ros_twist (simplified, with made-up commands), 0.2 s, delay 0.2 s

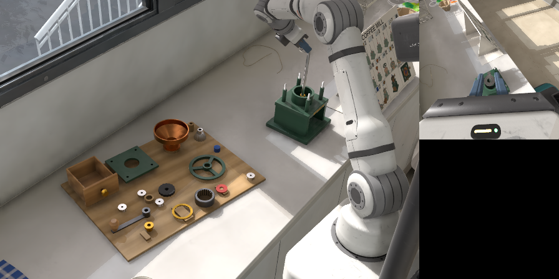R 567 -413 328, -23 -63 -74, -94 34 0, 24. Base. Camera -281 953 1233, 52 -57 -64, -73 -69 2

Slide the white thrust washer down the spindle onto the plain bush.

twist: {linear: {x: -0.004, y: -0.025, z: -0.007}, angular: {x: 0.00, y: 0.00, z: 0.00}}
gripper: {position: 0.001}
cmd_vel: {linear: {x: 0.000, y: 0.000}, angular: {z: 0.00}}
